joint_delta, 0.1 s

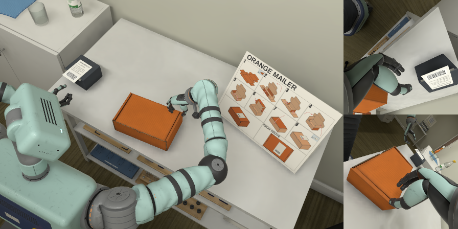R joints 74 53 -50 76 135 -91 -34, 577 -171 881, 0 0 -100, -5 100 0, 32, tips 13 17 105, 18 61 105, 3 62 105. L joints 66 96 -86 138 26 -47 -60, 477 301 851, 99 -3 -16, 16 26 95, 33, tips 12 -16 104, 18 -62 105, 3 -62 105. Torso joints 177. Base. Camera -95 -485 1989, 49 25 -84, 45 -89 0

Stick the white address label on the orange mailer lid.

R501500500500500500501501t500501500i500500500m500500500 L449518473423300572457501t500500500i500500500m501499500
